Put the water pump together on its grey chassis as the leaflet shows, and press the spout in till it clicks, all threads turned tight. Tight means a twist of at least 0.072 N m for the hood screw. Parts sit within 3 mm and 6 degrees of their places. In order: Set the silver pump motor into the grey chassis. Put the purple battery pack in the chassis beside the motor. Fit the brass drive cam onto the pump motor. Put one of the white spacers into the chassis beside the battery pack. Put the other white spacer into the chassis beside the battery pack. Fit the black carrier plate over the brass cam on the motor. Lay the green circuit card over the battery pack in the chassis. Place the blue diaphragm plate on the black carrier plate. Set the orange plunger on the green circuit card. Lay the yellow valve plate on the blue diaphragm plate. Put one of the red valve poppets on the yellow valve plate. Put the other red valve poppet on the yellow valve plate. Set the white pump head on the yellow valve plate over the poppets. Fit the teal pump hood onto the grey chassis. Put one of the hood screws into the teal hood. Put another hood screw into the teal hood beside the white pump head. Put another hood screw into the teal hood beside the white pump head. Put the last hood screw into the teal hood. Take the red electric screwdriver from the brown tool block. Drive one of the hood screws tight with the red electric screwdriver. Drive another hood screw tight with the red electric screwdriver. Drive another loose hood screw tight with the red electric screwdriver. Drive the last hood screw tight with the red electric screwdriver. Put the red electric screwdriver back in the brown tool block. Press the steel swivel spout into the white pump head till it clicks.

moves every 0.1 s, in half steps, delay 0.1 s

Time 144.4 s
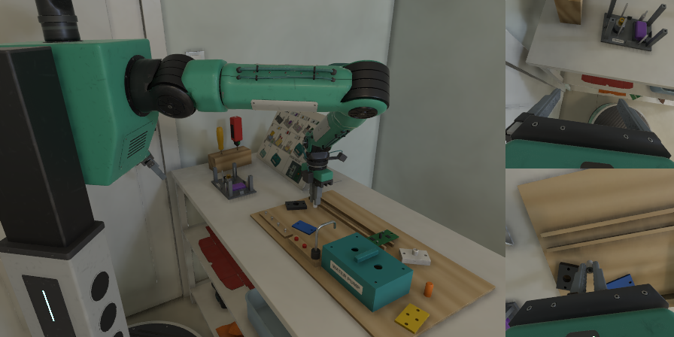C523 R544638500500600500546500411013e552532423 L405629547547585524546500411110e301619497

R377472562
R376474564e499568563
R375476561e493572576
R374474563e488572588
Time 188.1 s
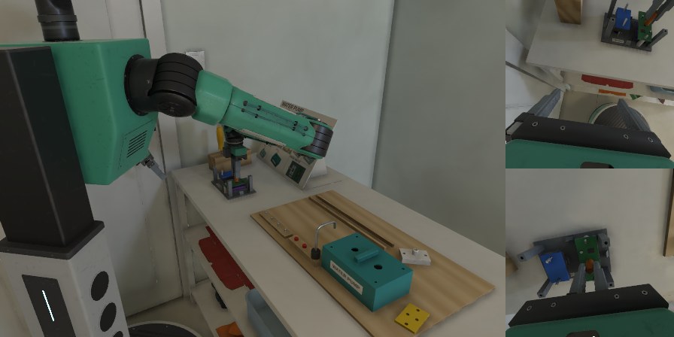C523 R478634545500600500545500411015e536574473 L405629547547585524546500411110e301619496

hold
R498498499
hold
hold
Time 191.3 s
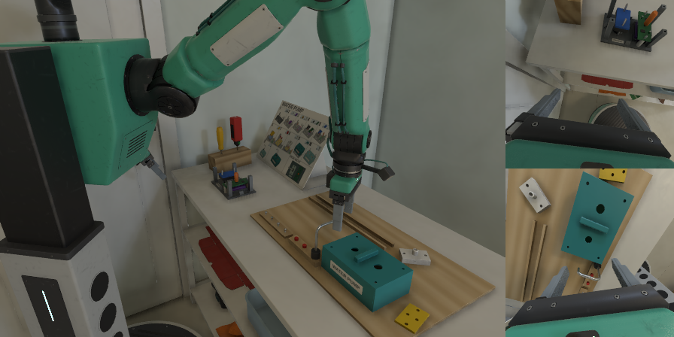C523 R552613426500600500447500415084e524479388 L405629547547585524546500411110e301619496

R576490376500528500500
R573490377500526500500
R572500379499522497500
R572516381499520497500
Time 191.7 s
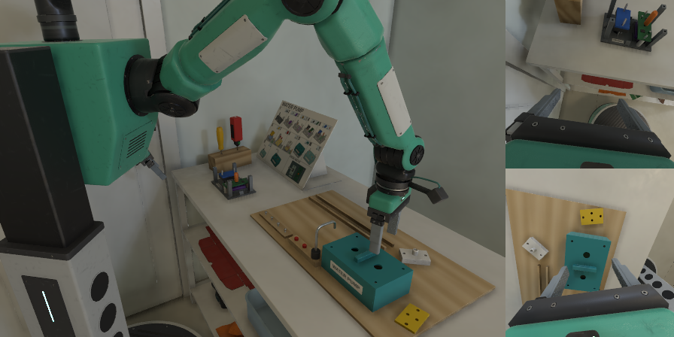C523 R569612401499600501431500428084e517484376 L405629547547585524546500411110e301619497

R557552405498514499500
R534594443498508499500
R514614478
R502604495e543576512
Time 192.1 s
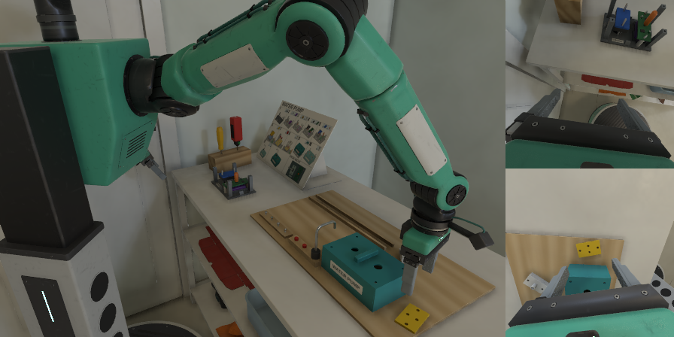C523 R579626384500600501425500434084e520497370 L405629547547585524546500411110e301619497

R498580499498500499500
R497552501
R497528501
hold
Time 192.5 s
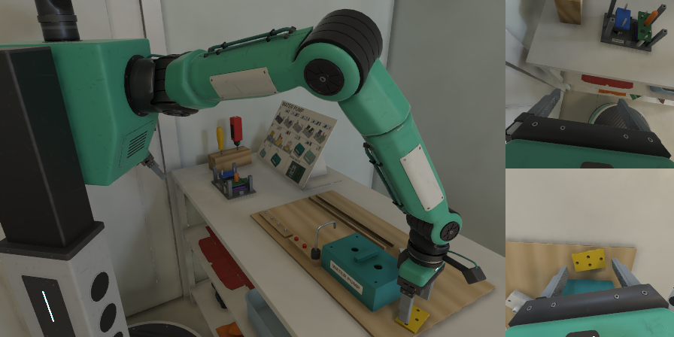C523 R579641384500600500425500434084e526510373 L405629547547585524546500411110e301619497

hold
R498498499
hold
R498506499
R500520500
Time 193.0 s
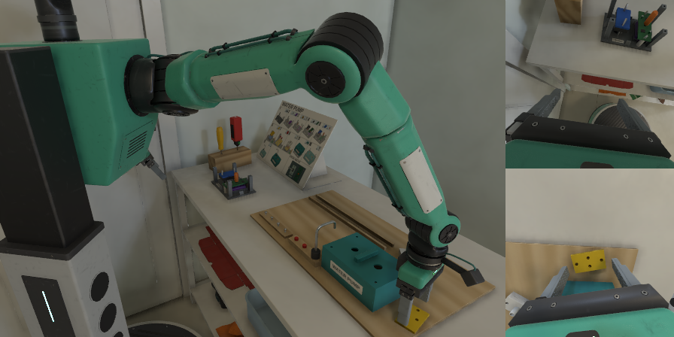C523 R579642384500600500425500434084e527511373 L405629547547585524546500411110e301619497

R500526500
R500524500
R499514497
R498506499
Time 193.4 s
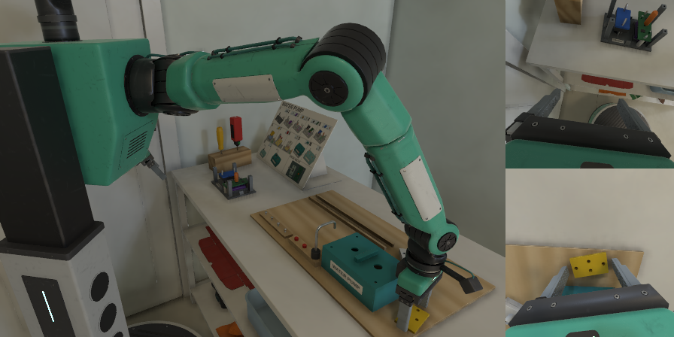C523 R580647384500600500425500434084e529515374 L405629547547585524546500411110e301619497

hold
hold
R498498499500500500477
hold
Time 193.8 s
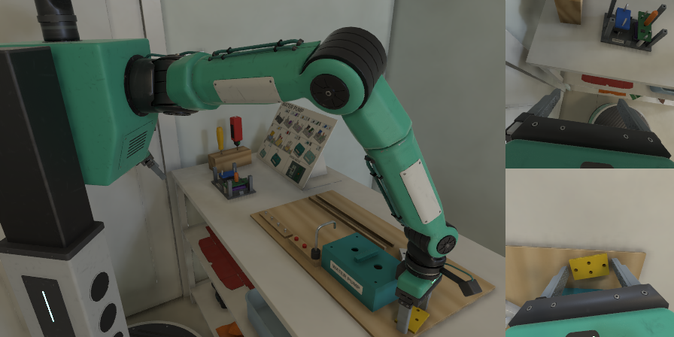C523 R580648384500600500425500434084e529515374 L405629547547585524546500411110e301619497

hold
hold
hold
hold
R498476499
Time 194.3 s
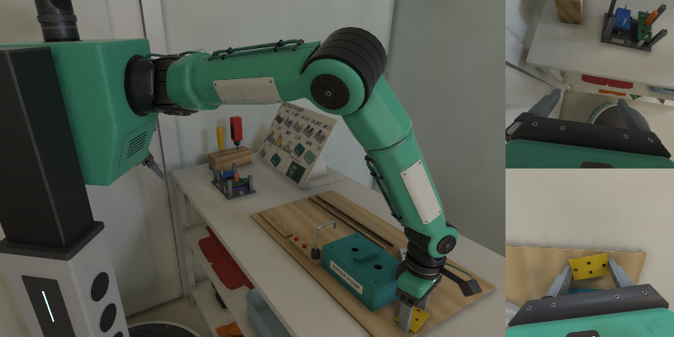C523 R580648384500600500425500434070e529516374 L405629547547585524546500411110e301619497

R498450499
R496412500
R493388510
R488394552e474420504
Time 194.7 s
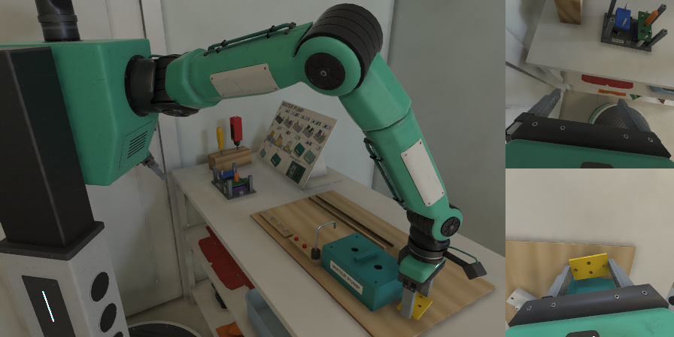C523 R580636384500600500425500434070e526508373 L405629547547585524546500411110e301619497

R484424598502502501500e497436527
R479462628e524456550
R478488641500504500500e540472563
R477500643500504500500
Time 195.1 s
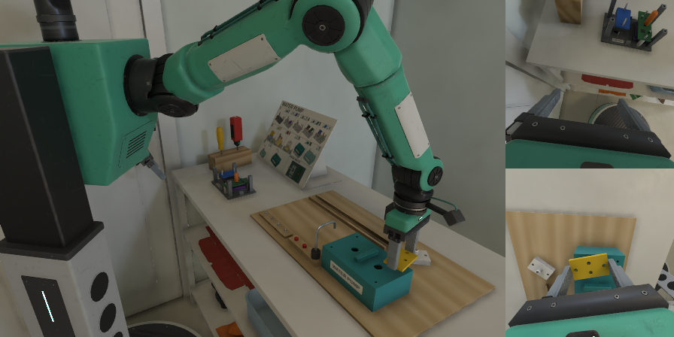C523 R576622405500600500424500435070e525494378 L405629547547585524546500411110e301619496

R475502642502504501500
R473500641502504501500
R473500641503506499500
R469502641501506498500e539528552
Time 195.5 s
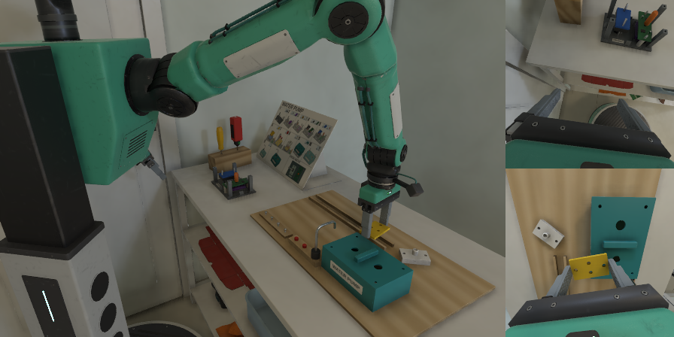C523 R571622435500600499422499438070e534492393 L405629547547585524546500411110e301619496

R463502639500506500500
R452500634502506501500
R440500629502506501500
R429500624501506498500
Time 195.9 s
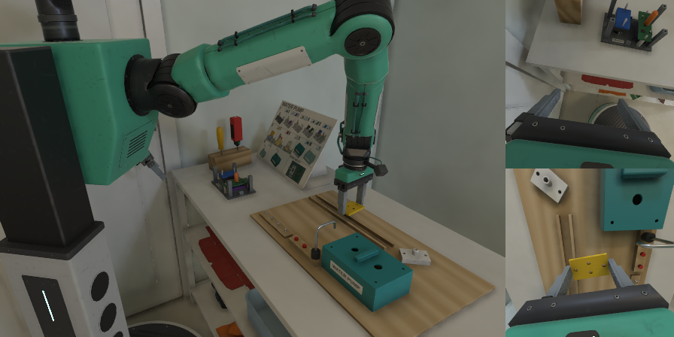C523 R563623464500600500419500441070e542499403 L405629547546585524546500411110e301619496

R421500621500506500500
R413500615500506500500
R406502610500506500500
R400502605
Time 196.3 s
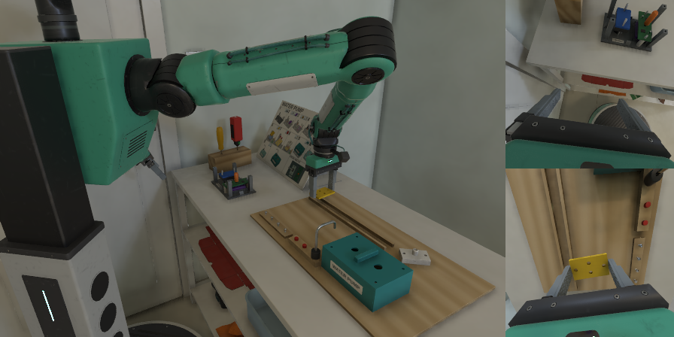C523 R546623488500600499417500445070e549512412 L405629547546585524546500411110e301619496

R397500601502504501500
R395500600502506501500
R391500599500506500500
R392500597501506498500e494616598
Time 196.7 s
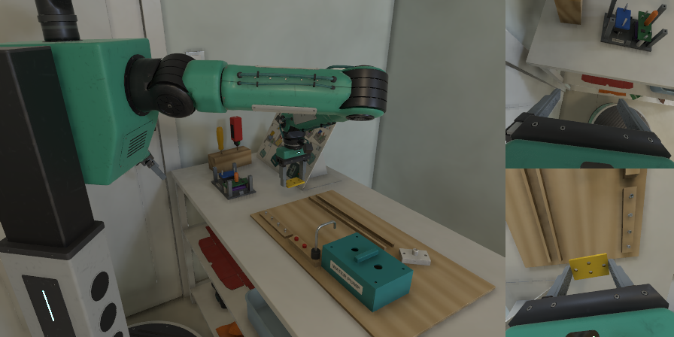C523 R525624510500600500415500448070e553534425 L405629547547585524546500411110e301619496

R390500596e484604611
R390500596500504500500e472598619
R391502594500504500500
R393502595500504500500
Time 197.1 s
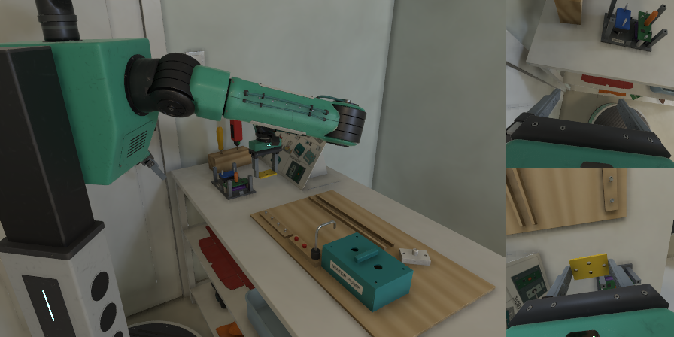C523 R503624530500600499413500451070e550556447 L405629547547585524546500411110e301619496

R390500596503504499500
R393498595503504499500
R397500590
R412506577500502500500
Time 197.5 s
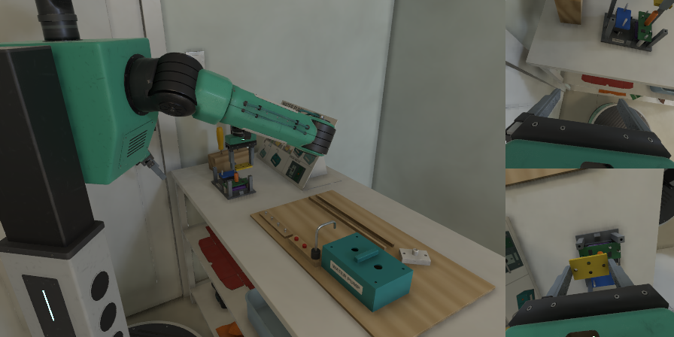C523 R481625550500600500411500454070e538572472 L405629547546585524546500411110e301619496

R430512561
R460520533
R484522511
R499518497
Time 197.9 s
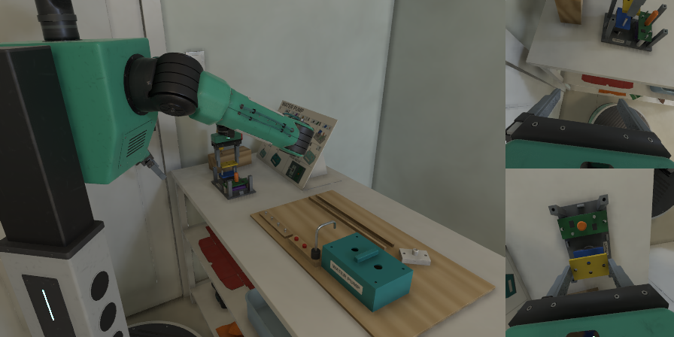C523 R469628561500600500411500454070e526578488 L405629547547585524546500411110e301619496

R499506497
hold
hold
R501500498500502500500
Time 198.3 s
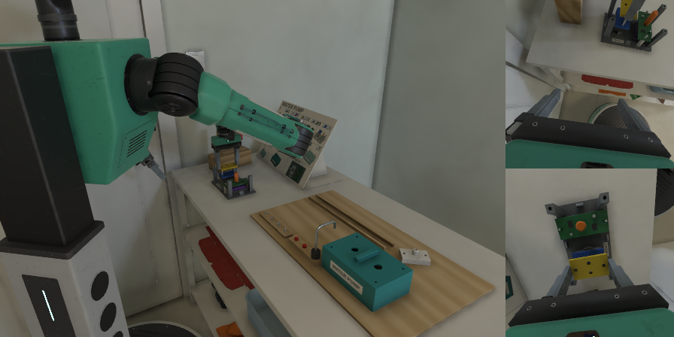C523 R469630561500600500411500454070e525579488 L405629547547585524546500411110e301619496

R501504498
R501508498
R499510497
R499510497
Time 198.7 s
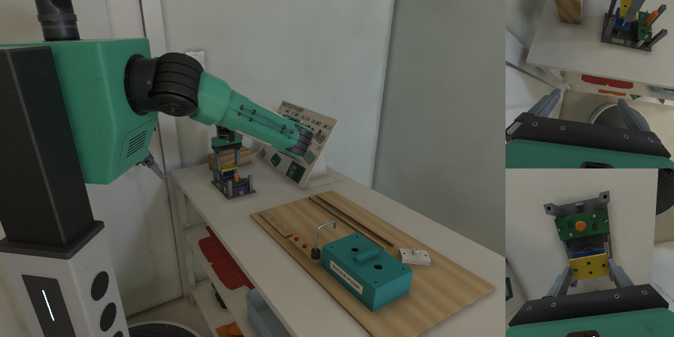C523 R469631561500600500411500455070e525579488 L405629547547585524546500411110e301619496

R499508497
R498508499
R498508499
R498508499
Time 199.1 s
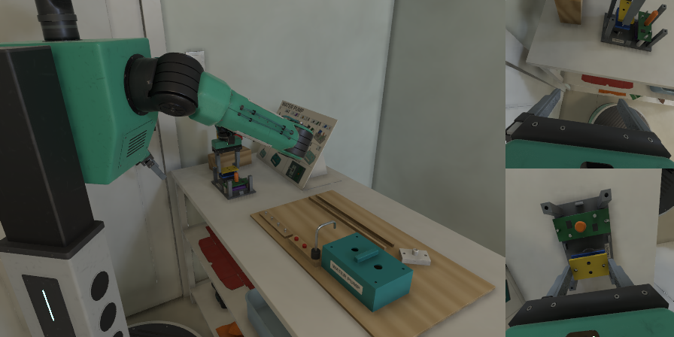C523 R469634561500600500411500455070e525580487 L405629547547585524546500411110e301619496

R499508497
R499508497
R499508497
R498508499
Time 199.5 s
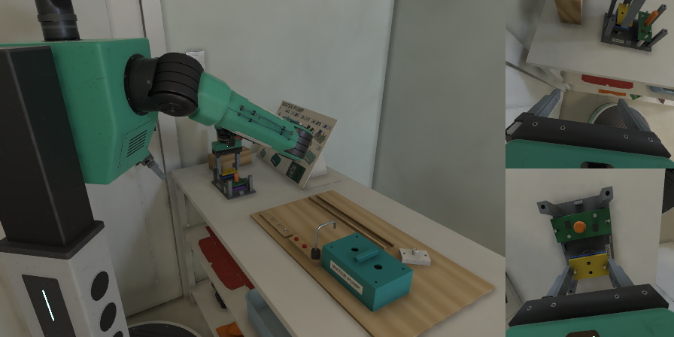C523 R469636561500600500411500455070e525581487 L405629547547585524546500411110e301619496

R498508499
R500506500
R501504498
hold
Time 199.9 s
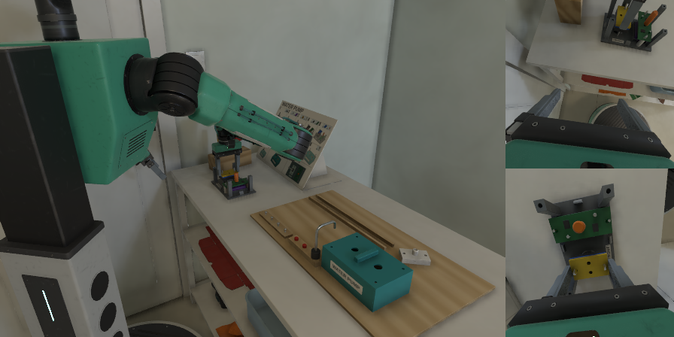C523 R469637561500600500411500455070e524581487 L405629547547585524546500411110e301619496

hold
R500498500
hold
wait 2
R498500499500500500510
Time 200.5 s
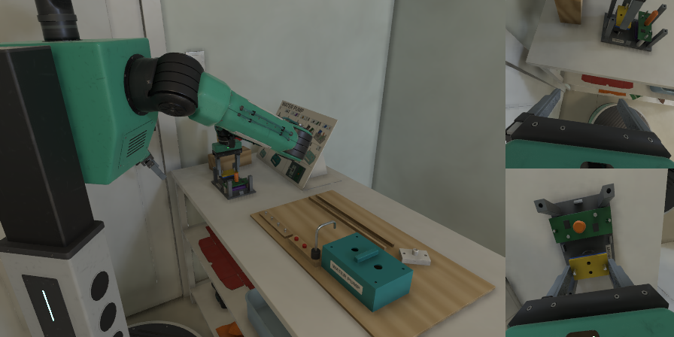C523 R469637561500600500411500455070e524581487 L405629547547585524546500411110e301619496

R498500499500500500506
R499496497
R499478497
R501460492
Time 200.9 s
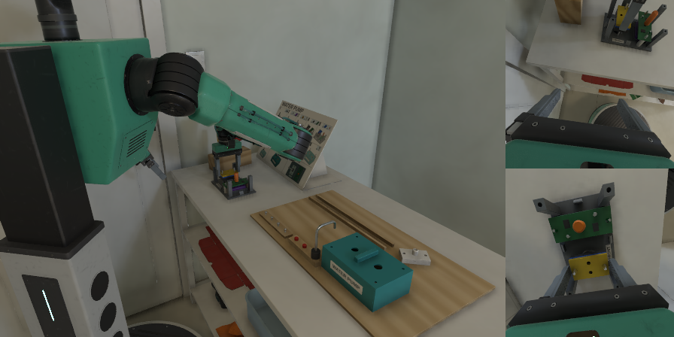C523 R469637562500600500411500455076e524581487 L405629547547585524546500411110e301619496

R515446465
R534442432
R553464399
R561492380500500500500
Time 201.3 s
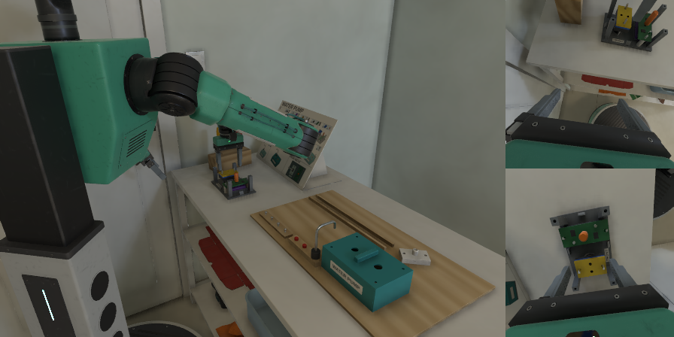C523 R472628555500600500411500455076e530577482 L405629547547585524546500411110e301619496

R563508370
R563510370500500500460
R563510370500500500460
R564510373498500499465
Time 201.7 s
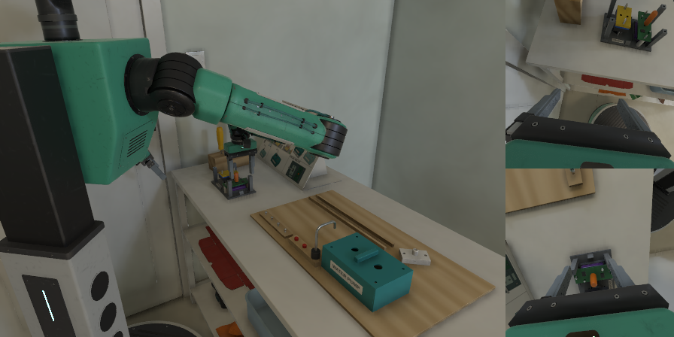C523 R486628530500600501411501455061e544568457 L405629547547585524546500411110e301619496

R564508373
R562508372
R563508370499500502500
R562508372
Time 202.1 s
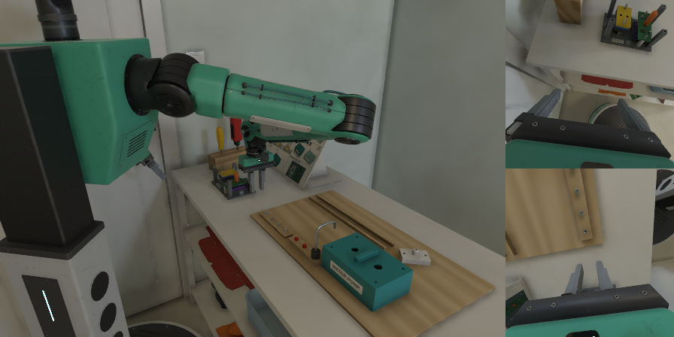C523 R499630503501600500411501455026e552547433 L405629547547585524546500411110e301619496

R564508373
R563508375
R561508374
R559508380e473400466
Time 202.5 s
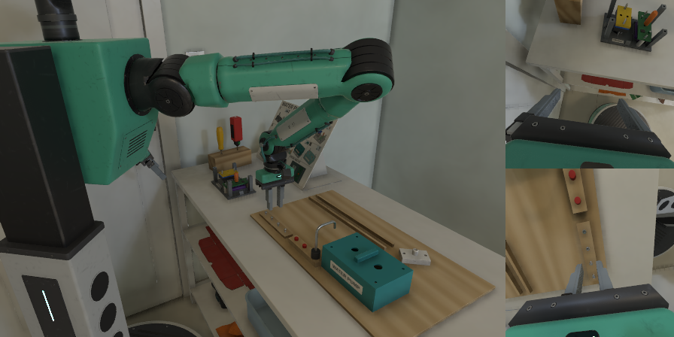C523 R513632477500600500411500455026e551518417 L405629547547585524546500411110e301619496

R552510396
R540512419
R522520451
R507524479
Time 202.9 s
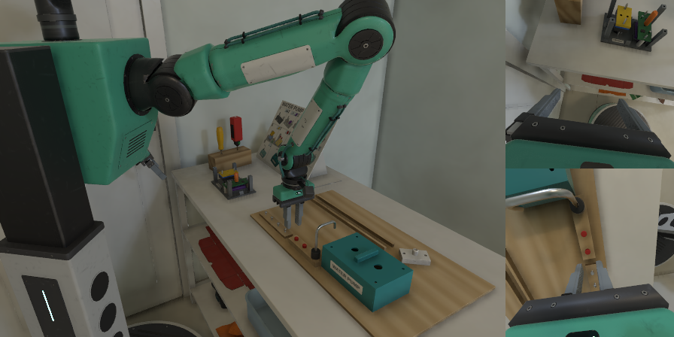C523 R524635456500600500411500454026e546502412 L405629547547585524546500411110e301619496

R500516496
hold
hold
R496498498
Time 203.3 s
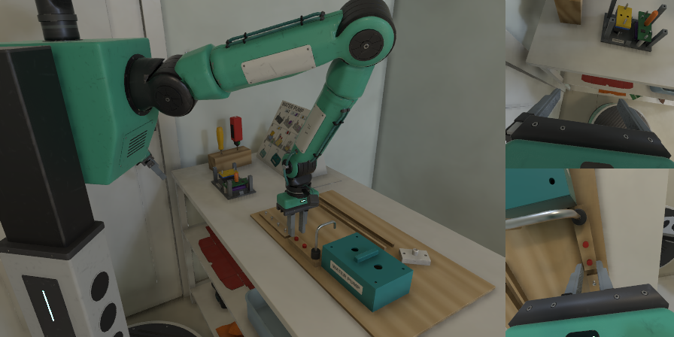C523 R525639454500600500411500455026e547503412 L405629547547585524546500411110e301619496

R498502499
R498514499
R498526499
R498528499
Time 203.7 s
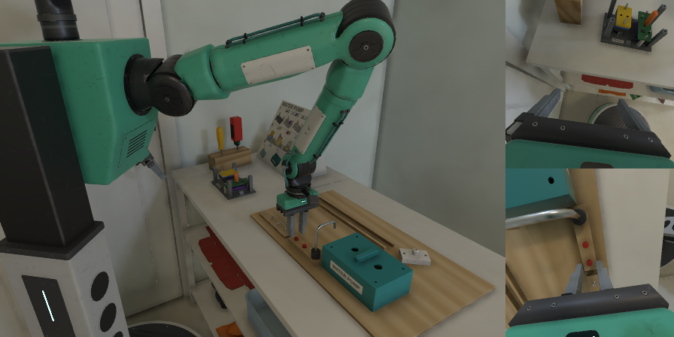C523 R525640454500600500411500454026e547504413 L405629547547585524546500411110e301619496

R498520499
R496510498
hold
R498502499500502500474
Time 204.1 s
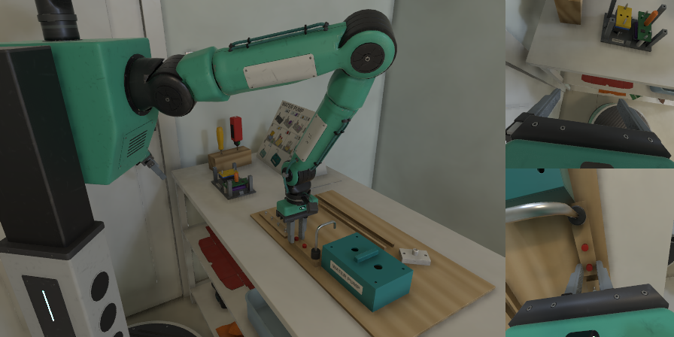C523 R525644454500600500411500455026e549509414 L405629547547585524546500411110e301619496

hold
R498502499500500500500
hold
hold
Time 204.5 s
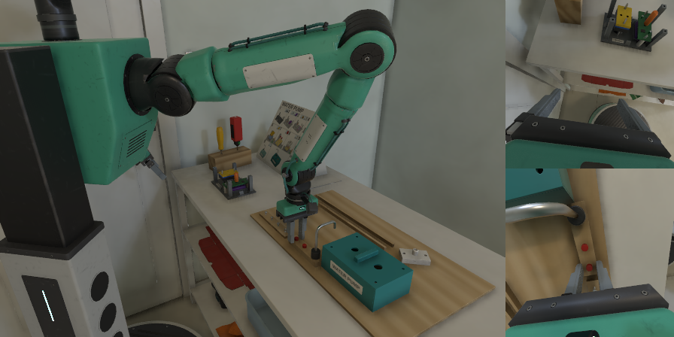C523 R525644454500600500411500455026e549509414 L405629547547585524546500411110e301619496

hold
hold
hold
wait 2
R496482498
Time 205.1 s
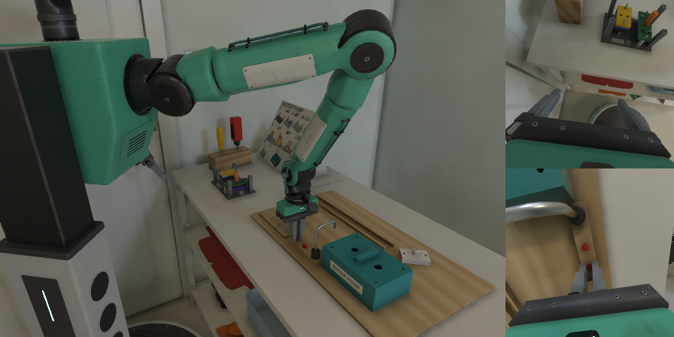C523 R525644454500600500411500455011e549509414 L405629547547585524546500411110e301619496

R492462508
R474454545
R454460585
R440470612
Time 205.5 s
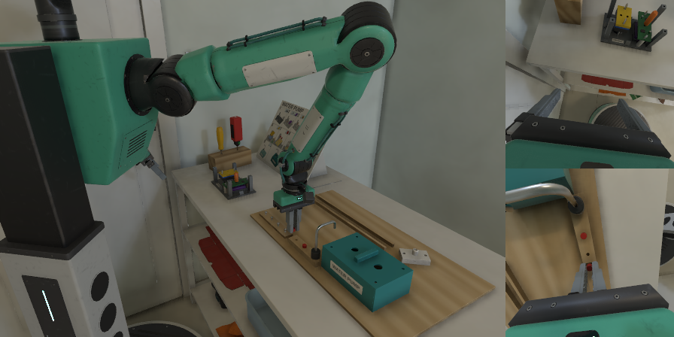C523 R522637460500600500411500455011e548506413 L405629547547585524546500411110e301619496

R436478621
R435480624
R433480624
R433480624
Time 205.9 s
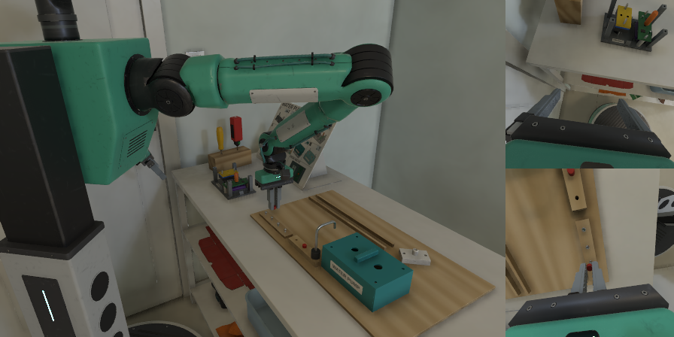C523 R509633485500600500411500455011e552524419 L405629547546585524546500411110e301619496

R433480624
R433480624
R433480624e476610614
R433480624e465596625
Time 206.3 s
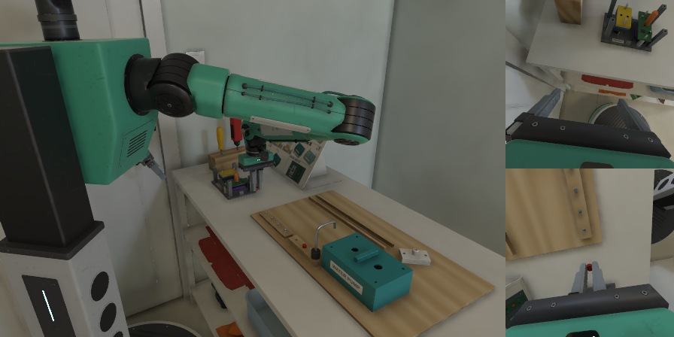C523 R495629511500600500411499455010e551551436 L405629547546585524546500411110e301619496

R436478623501498498500
R434478622
R434480622
R435484620
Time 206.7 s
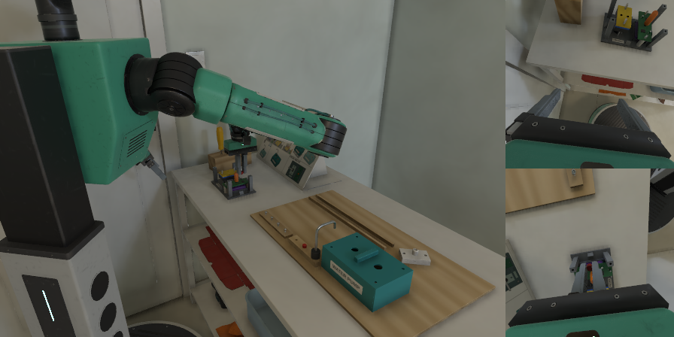C523 R482625537500600499411500455010e543569462 L405629547546585524546500411110e301619496

R440490613
R453516587
R471542551
R487548520
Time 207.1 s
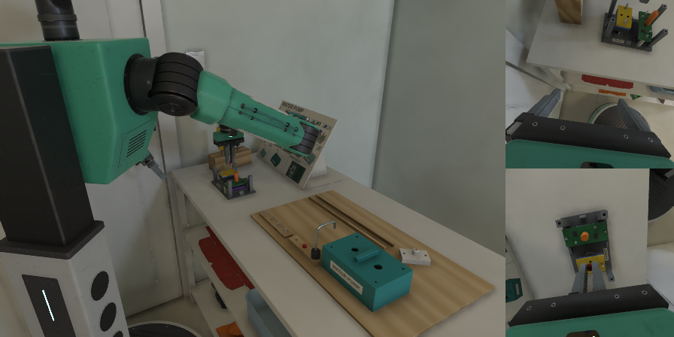C523 R471626558500600499411500455010e529576484 L405629547547585524546500411110e301619496

R497536503
R499520497
hold
hold
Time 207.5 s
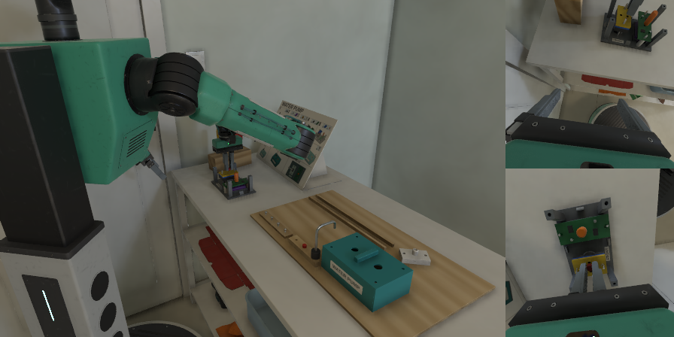C523 R470632559500600500411500455010e526579486 L405629547547585524546500411110e301619496

hold
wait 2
R502498496
hold
hold
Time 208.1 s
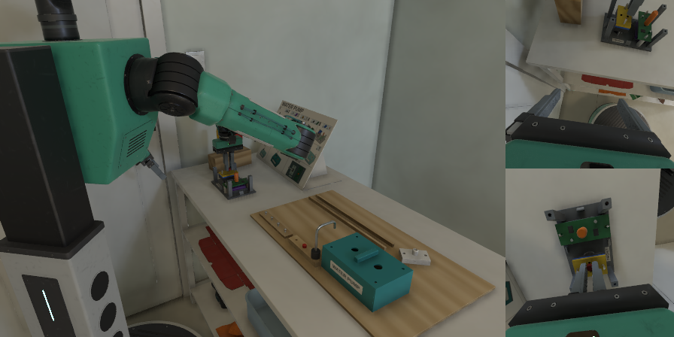C523 R470632559500600500411500455010e527579485 L405629547547585524546500411110e301619496

hold
R497504501
R497508501
hold
hold
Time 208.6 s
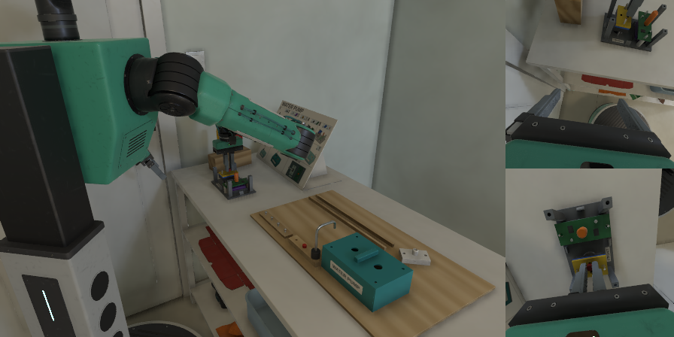C523 R470634559500600500411500455010e526580485 L405629547547585524546500411110e301619496

hold
R498500499
hold
R498504499
R499506497
